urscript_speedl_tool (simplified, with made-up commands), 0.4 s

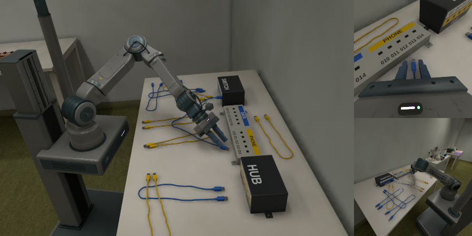R 124 780 1015, 61 66 -43, -57 1 -82, 30. Base. Camera 816, -4 54 84, 100 8 0

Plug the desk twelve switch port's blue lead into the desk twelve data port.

speedl(in_tool([-0.031, 0.002, 0.027, 0.00, 0.00, 0.00]), a=5)
rq_move(186)
set_base([0.000, 0.000, 0.000])
